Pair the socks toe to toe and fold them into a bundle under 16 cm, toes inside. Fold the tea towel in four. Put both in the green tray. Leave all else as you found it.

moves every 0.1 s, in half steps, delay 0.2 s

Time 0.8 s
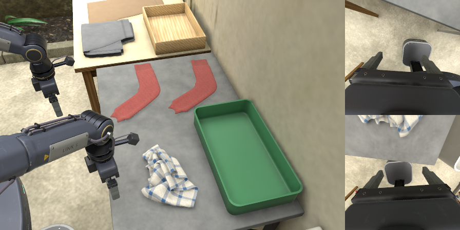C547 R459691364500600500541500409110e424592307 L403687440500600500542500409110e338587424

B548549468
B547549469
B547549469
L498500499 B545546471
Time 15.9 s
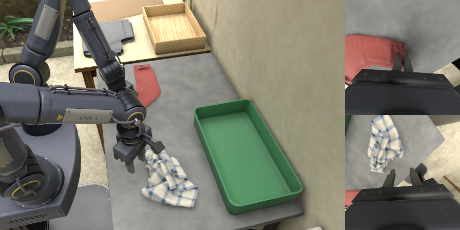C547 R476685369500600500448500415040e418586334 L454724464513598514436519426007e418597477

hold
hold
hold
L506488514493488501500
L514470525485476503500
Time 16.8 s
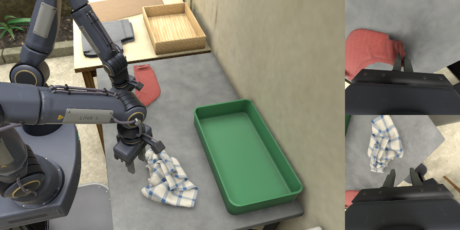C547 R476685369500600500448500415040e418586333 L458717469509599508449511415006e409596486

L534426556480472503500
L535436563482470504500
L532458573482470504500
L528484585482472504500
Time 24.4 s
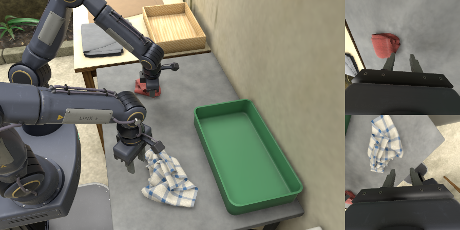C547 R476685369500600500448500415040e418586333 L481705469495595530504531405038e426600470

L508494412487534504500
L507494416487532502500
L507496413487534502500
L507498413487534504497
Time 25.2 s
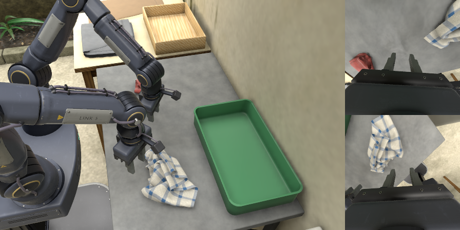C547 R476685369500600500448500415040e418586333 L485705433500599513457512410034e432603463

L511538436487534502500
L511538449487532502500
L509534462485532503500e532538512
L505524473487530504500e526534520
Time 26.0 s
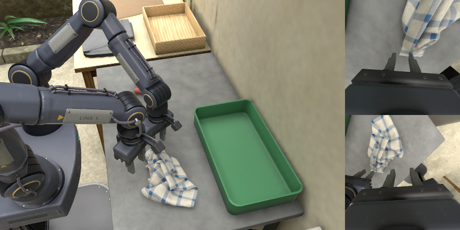C547 R476685369500600500448500415040e418586333 L488717416498600498426497433035e443614463

hold
L497502501
L497516501
L498532499
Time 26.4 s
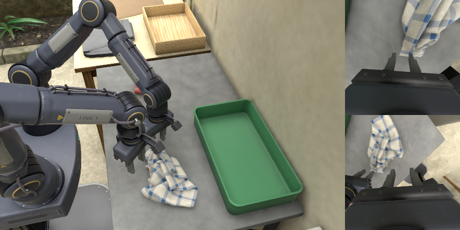C547 R476685369500600501448500415040e418586333 L488717416498600498426497433035e443614462

L498540499
L496538498500500500488
L496524498
L498506499500500500477
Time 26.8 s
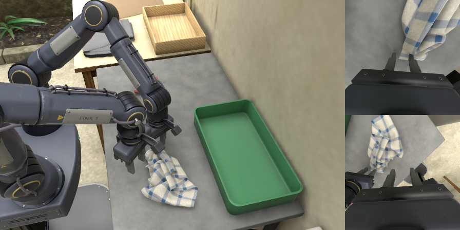C547 R476685369500600500448500415040e418586333 L488724415498600498426497433035e446618461

L497504501
L496504500500500500494
L492504498499500502494
L492504498496500503500
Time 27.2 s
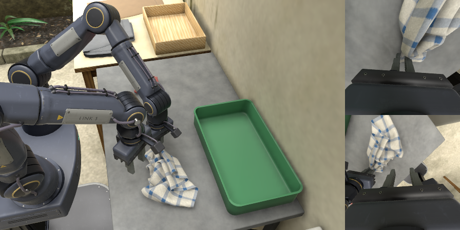C547 R476685369500600500448501415040e418586333 L488725415498600498426497433004e446618461

L492504498495500506500
L491504495494500508500
hold
hold
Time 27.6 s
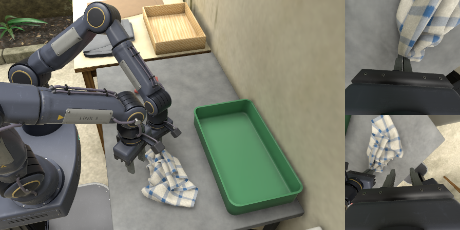C547 R476685369500600500448500415040e418586333 L487725414494600495426492433003e447620462

L496486500499490497500
L496466500500482496500
L496440503501478494500
L499426506501478494500
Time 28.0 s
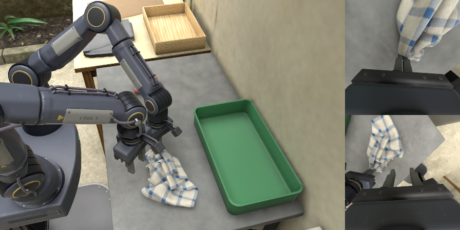C547 R476685369500600500448500415040e418586333 L487720414496600494432493427003e445617463

L502416514501478494500
L504416522501478494500
L507418535501478494500
L510424546501478494500
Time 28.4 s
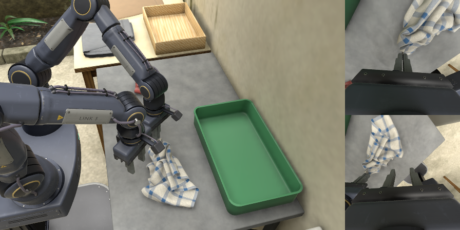C547 R476685369500600501448500415040e418586333 L488705416501600494443496418003e436607464

L513428554503478495500
R498500504 L513430554502478496500
R498508517500506500500 L514428550501478494500
R499516533500514500500 L515424546501478494500
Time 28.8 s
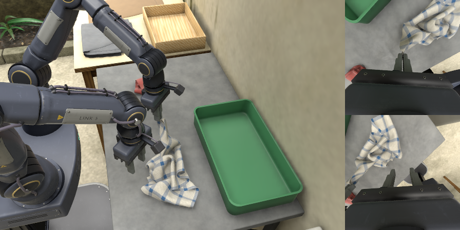C547 R476685369500600500448500415040e418586334 L490690427506600496456499410003e427600469

R498526551500516500500 L516420538501478494500
R500532565500516500497 L516420531500478496500
R500538574500516500497 L515418523498478495500
R499540576500516500500 L514418521498478495500
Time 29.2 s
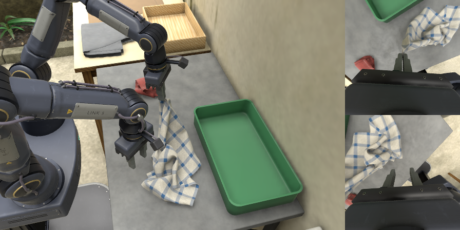C547 R476690379500600500439500421040e425586340 L494674435511599498472501404003e420596471

R499540576501516498500 L513422518498478495500
R500540579501518498500 L511432514500478496500
R500536570501516498500 L508448511501478494500
R500532561500516500500 L505460507499478493500
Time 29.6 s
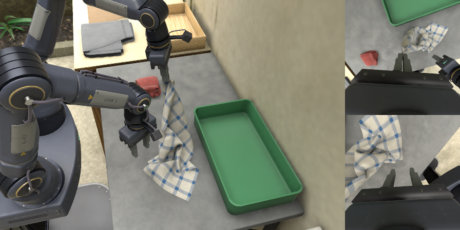C547 R476700397500600500429500430037e434589354 L497657439515599499489500401003e416594470

R498524546502518501500 L503478504
R499516536503516499500 L500492500
R500508518501510498500
R499502506
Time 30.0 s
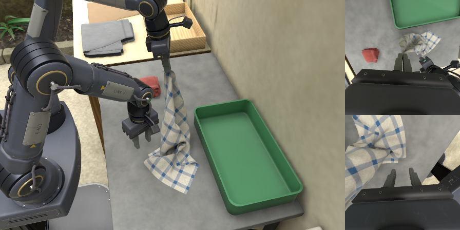C547 R477704406500600500422500438037e438591364 L498653440518598499497500400003e415593470

hold
hold
hold
R513524500
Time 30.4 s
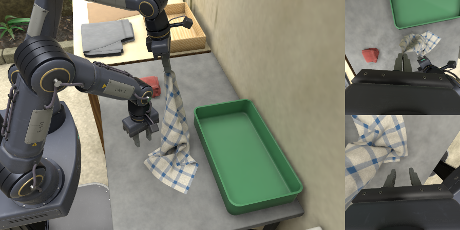C547 R477705407500600500421500439037e438592366 L498653440518598500497500400003e415593469

R528552503503500499497
R529566504504500497500
R523564503 L498498499500498500500
R511552501502500496500
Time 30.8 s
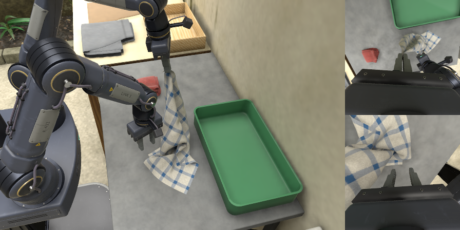C547 R481714408501600501421501439037e444596370 L498653440518598500497500400003e415593469

R503538499
R498528499
R498526499500500500489
R497518501
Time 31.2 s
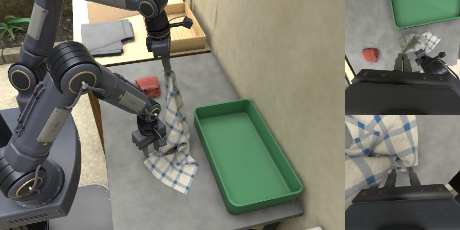C547 R483723408502600502421503439034e449601374 L498653440518598500498500400003e415593469

R499504502500500500489
R499504502501500498500
R504504502501500498494
R504504502502500496494
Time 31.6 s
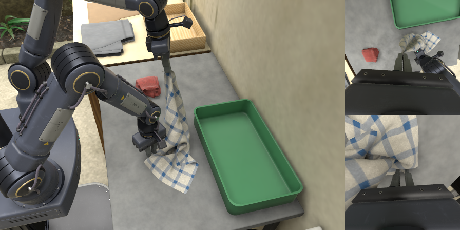C547 R483725408502600502421503439012e450602375 L498653440518598500498500400003e415593469

R504504502502500496495
R503504504505500494500
R503502504506500492500
hold
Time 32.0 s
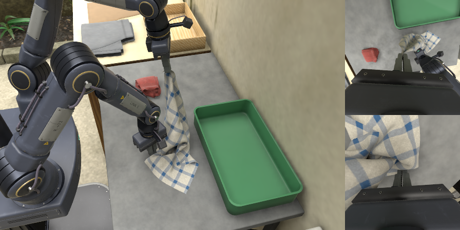C547 R484725409506600504421507439001e449601376 L498653440518598500498500400003e415593469

hold
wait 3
R500494500499500502500
R497486501498500504518
R496474500497500505500
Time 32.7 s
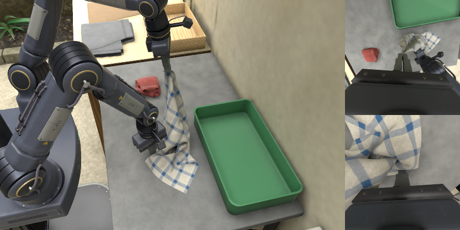C547 R484725409507600505421509439000e449601375 L498653440518598500498500400003e415593469

R491466500497500505535
R490470502495498504500
R490480502495498504500
hold
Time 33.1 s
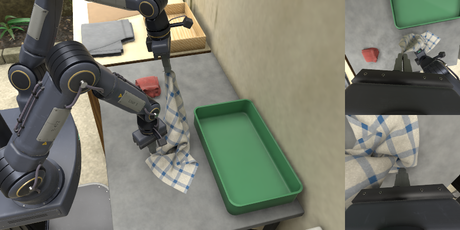C547 R484719409504600503421505439011e447599373 L498653440518598500498500400003e415593469

R498496499
R498498499
hold
hold
hold
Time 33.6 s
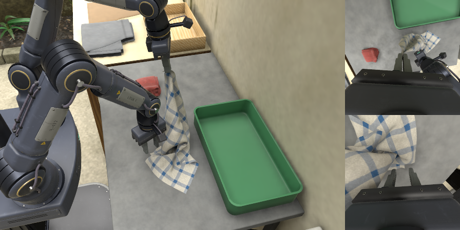C547 R483718409502600502421503439035e446598373 L498653440518598500498500400003e415593469

R498500499
hold
R497500501
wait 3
R503514499500500500505
R506528501500498500500
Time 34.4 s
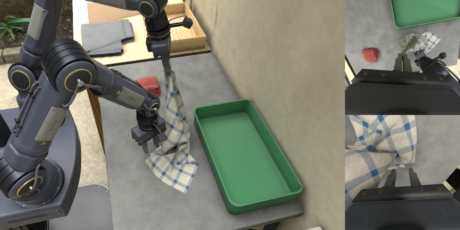C547 R483718409502600502421503439035e446598373 L498653440518598500498500400003e415593469

R508534502500496500500
R507532504501496498490
R501520503
R499506502501500498473
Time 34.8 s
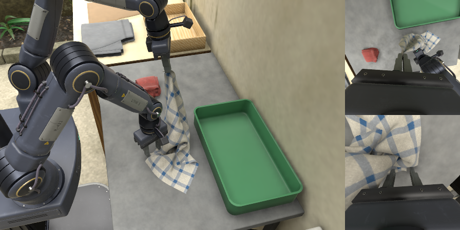C547 R484724410502600502422503437040e450602376 L498653440518598500498500400003e415593469

R500504500
R504502502503500499461
R502502501503500499500
R502504501502500496500
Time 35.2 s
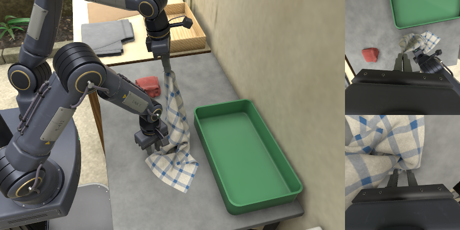C547 R485725411503600503422504437009e450603377 L498653440518598500498500400003e415593469

R502504501506500492500
R504504502507500490500
R502504501506500492500
hold
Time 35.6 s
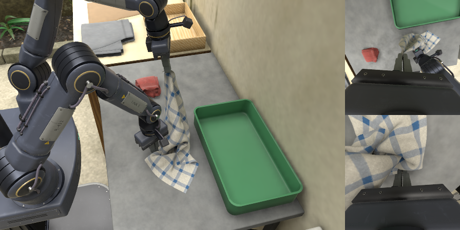C547 R486725411508599506423510437002e450602376 L498653440518598500498500400003e415593469

hold
R493482492497486501500 L485498503499498502500
R489458483497474501500e490478454 L469496508501494503500
R484430474498466499500e476464433 L448494514501492503500
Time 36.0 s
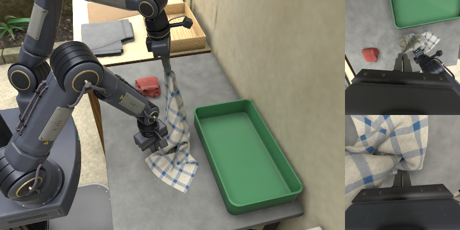C547 R486724411509599507425511434002e449601375 L497653440517599499498500400003e415593470

R482412466496466500500e461458423 L438492515501492503500
R479400462496466500500 L432492519500492504500
R477396461496466500500 L429492520500492504500
R478392459496466500500 L427492519500492504500
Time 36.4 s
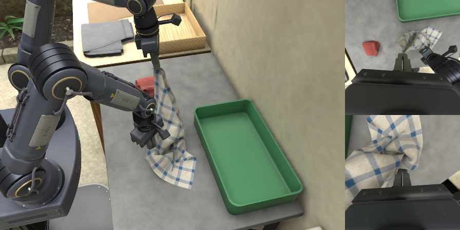C547 R483707404508599507443510418002e441593360 L486652443515599501504500400003e405589473

R477394461494466499500 L427494519500492504500
R479394462496466500500 L429494520500492504500
R477396461495466502500 L429492520498492504500
R476396456495466502500 L429492520498492504500
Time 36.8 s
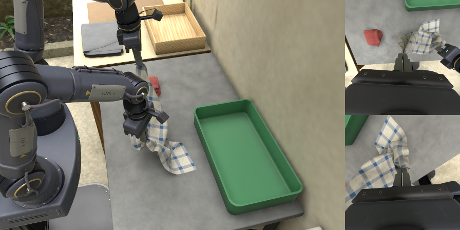C547 R478682395507600506468508405002e427587344 L469650448512599501511500401003e391587476

R471400451496466500500 L428494521500492504500
R468406440496466500500 L426494520500492504500
R463416433496466500500 L427492519500492504500
R458428424496466500500 L429492520500492504500
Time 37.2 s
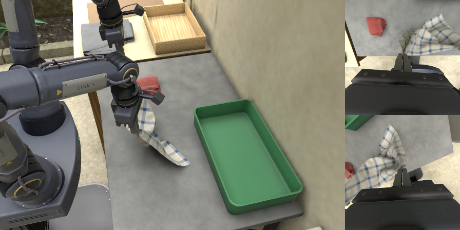C547 R473664386506600504490505401002e414586331 L456649452510600501516500401003e377586478

R456438419496466500500 L431494520499492506500
R456454419493466501500 L434494518500492504500
R459466427493468501500 L443494515500492504500
R467476442497480501500 L456496511
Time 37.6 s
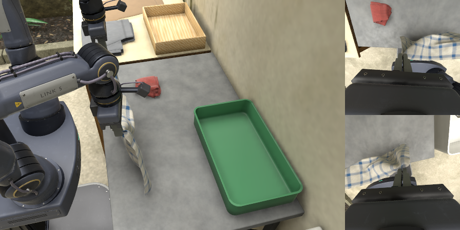C547 R463650368506600502517501402002e400589319 L441648456506600501522500402003e364588480

R476484459499492502500 L469498508
R488492476 L484498505
hold
hold
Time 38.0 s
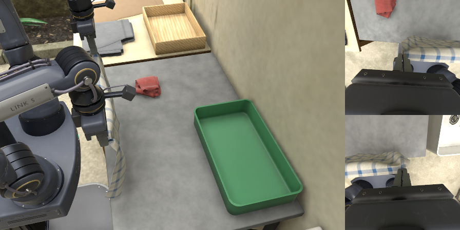C547 R459648360505600502524501403002e392591314 L435647458506600501523500403004e357589480

hold
hold
R511514501499500497500 L512512504
R527530505 L527528509501500498500
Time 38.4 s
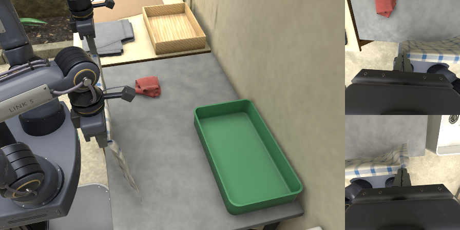C547 R459648360505600502523500403002e392591314 L435648458505600501523500403004e357589480

R546542511501500498500 L546542515502500496500
R561548516502500496500 L561550518
R574548518 L573548520
R582544520500500496500 L582544520502500496500
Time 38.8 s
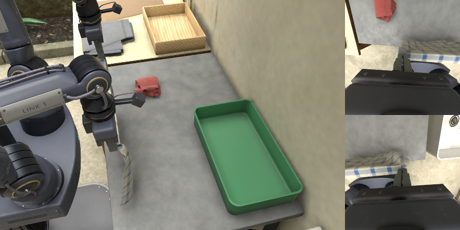C547 R468656362506600502524500403002e399589319 L444656461507600502523500403004e365588479

R584542521 L586542522
R585542519500500496500 L584542521500500496500
R586544520503500495500 L584544521500500496500
R582544520 L581544522
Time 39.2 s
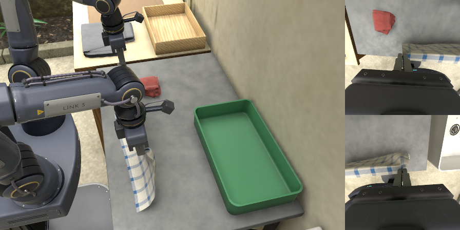C547 R485665366508600502524500403002e414586330 L462665465508600502523500403004e383587479

R579550521500500496500 L579550521502500496500
R576554519500500496500 L578554520501500494500
R576556519501500494500 L576556519
R577556517 L574556518e579532509
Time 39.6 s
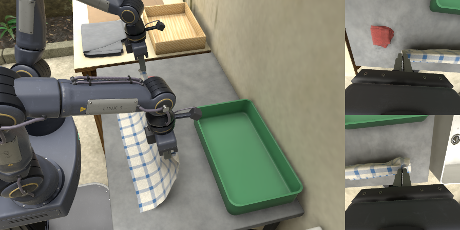C547 R502676371510600502524500403002e430588339 L479676469510599503523500403004e400590479

R568550517502500496500 L568550517502500496500
R558544514502500496500 L559544517
R546534511 L545534512503500495500
R532524508500500496500 L534524509
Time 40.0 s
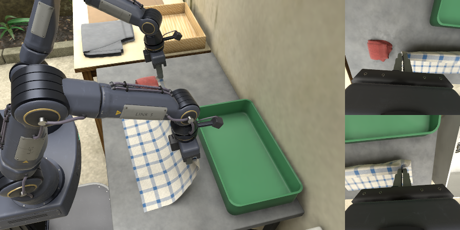C547 R518688374512599503524500403002e444594346 L495688473512599503523500403004e415597480

R516512504 L516512504
hold
hold
hold
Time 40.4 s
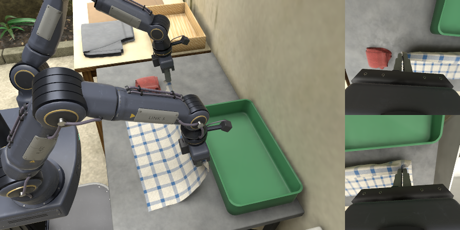C547 R522691375513599503523500403002e448597348 L498691474513599504523501403004e419599480

hold
hold
R483506493505498503500 L483506493494498499500
R467516485510498507500 L465514484488498501500
R449526476512498508500 L446524474486498502500
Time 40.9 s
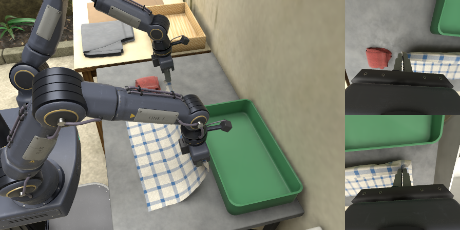C547 R521691375513599505524501403002e448597347 L497691473513599502524499403004e419599480

R439532470512496508500 L434532466486500502500
R431538469512496508500 L425536461486500502500
R429542468513498509500 L423538462486498502500
R429548468513498509500 L422546464484498501500
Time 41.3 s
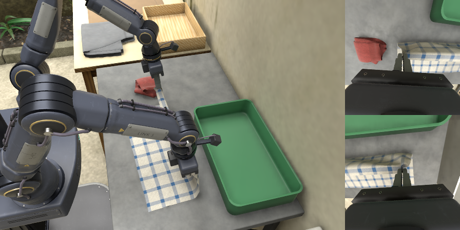C547 R509698369507599513526511404002e444595340 L484697467512599492524489404003e412596483

R432550471512496508500 L424550468484498501500
R434554475511496510500 L427556471485500503500
R437558478511496510500 L432560474485500503500
R444558482512496508500 L440560478486500502500
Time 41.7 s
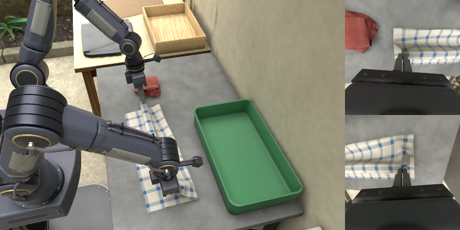C547 R493711363499597523527522406002e442596333 L467710459511597480526478406003e408596486

R453550487512496508500 L450552483486498502500
R464540488513498509500 L459542488486498502500
R475528492510498507527 L472530492487498502527
R485520494495498502500 L483522498502500505500
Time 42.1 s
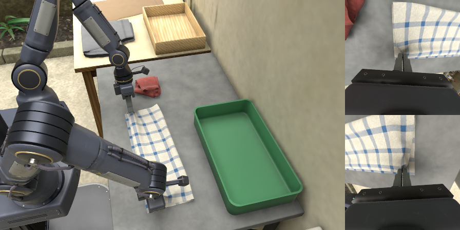C547 R484721360492595531527532409002e446600327 L457720456510595470527469409003e410600491

R494512495479498496500 L491512504520500508500
R503504481471500492500 L493504519529500508500
R509500466469500491500 L490500533532500508500
R510500458469500491500 L485502542531500509500
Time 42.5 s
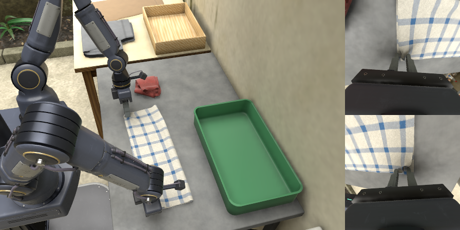C547 R484723358494598520528521406029e448599332 L456723457506598481528480406030e415599485

R512498459471500492500 L486496540529500508500
R510476467480500494500 L489462535521500502500
R510452476494500499503 L493426521512500495500
R518442487499500502500 L503420481506500489503
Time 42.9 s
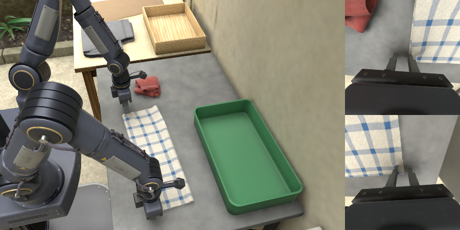C547 R486722350499600501529501404029e446596339 L454720465501600500529500404030e414594476

R531452500501500503505 L517436437503500490500
R545476521501500503500 L529466405505500491500
R552498534500500504500 L536488391505500491504
R553508541 L537498382503500490500
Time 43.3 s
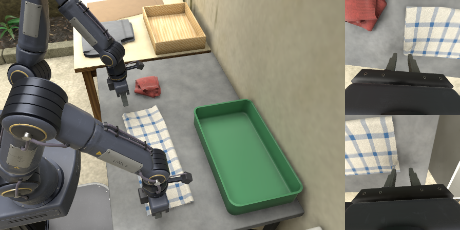C547 R492712350498600501529502404034e443595338 L456707455508600504529501404033e405589471

R552510543501500503503 L536498379503500490500e543508430
R552508543 L533498380503500490500
R551508540501500503500 L535498381503500490500
R546508537501500503500 L536498383504500488503
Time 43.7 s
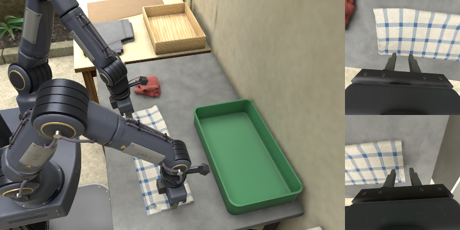C547 R504714358495600501529502404037e453601344 L464707430515599507529502404034e413590456

R541508535501500503503 L537498382504500488500
R531504527 L535498385503500490500
R521502520501500503500 L534500382503500490500
R511500510 L535502381503500490500
